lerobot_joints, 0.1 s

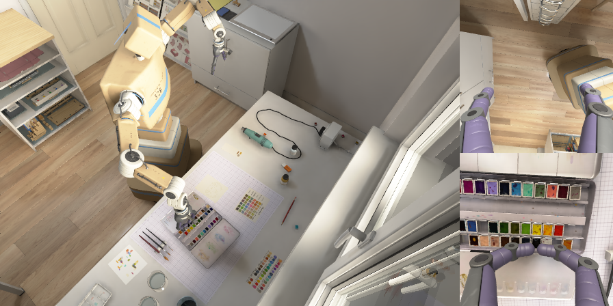R joints 111 72 -127 65 -66 9 -151, 364 -651 26, 12 -8 -99, -57 -82 0, 3, tips 0 -11 130, 0 9 130. L joints 132 40 -113 112 -83 28 -132, 370 291 192, 0 0 -100, -34 -94 0, 126, tips 0 75 146, 0 -74 147. Torso joints 396. Base. Camera 592 -1121 1406, -5 55 -84, 99 13 2
{"right_j1.pos": 111.0, "right_j2.pos": 72.5, "right_j3.pos": -126.7, "right_j4.pos": 65.3, "right_j5.pos": -66.5, "right_j6.pos": 9.0, "right_j7.pos": -150.7, "right_grip.pos": 2, "right_thumb_x.pos": 0.0, "right_thumb_y.pos": -10.6, "right_thumb_z.pos": 129.8, "right_index_x.pos": 0.0, "right_index_y.pos": 8.6, "right_index_z.pos": 130.3, "left_j1.pos": 131.7, "left_j2.pos": 40.0, "left_j3.pos": -112.5, "left_j4.pos": 111.7, "left_j5.pos": -82.6, "left_j6.pos": 27.7, "left_j7.pos": -132.3, "left_grip.pos": 100, "left_thumb_x.pos": 0.0, "left_thumb_y.pos": 74.6, "left_thumb_z.pos": 146.0, "left_index_x.pos": 0.0, "left_index_y.pos": -74.1, "left_index_z.pos": 146.5, "t1.pos": 396.4, "forward.pos": 0.0, "left.pos": 0.0, "turn_left.pos": 0.0}

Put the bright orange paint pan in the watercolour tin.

{"right_j1.pos": 112.7, "right_j2.pos": 72.5, "right_j3.pos": -126.4, "right_j4.pos": 65.1, "right_j5.pos": -68.6, "right_j6.pos": 8.8, "right_j7.pos": -151.3, "right_grip.pos": 10, "right_thumb_x.pos": 0.0, "right_thumb_y.pos": -15.0, "right_thumb_z.pos": 130.4, "right_index_x.pos": 0.0, "right_index_y.pos": 14.2, "right_index_z.pos": 130.8, "left_j1.pos": 131.7, "left_j2.pos": 40.0, "left_j3.pos": -112.5, "left_j4.pos": 111.7, "left_j5.pos": -82.6, "left_j6.pos": 27.7, "left_j7.pos": -132.3, "left_grip.pos": 100, "left_thumb_x.pos": 0.0, "left_thumb_y.pos": 74.6, "left_thumb_z.pos": 146.0, "left_index_x.pos": 0.0, "left_index_y.pos": -74.1, "left_index_z.pos": 146.5, "t1.pos": 396.4, "forward.pos": -0.1, "left.pos": -0.1, "turn_left.pos": 0.0}
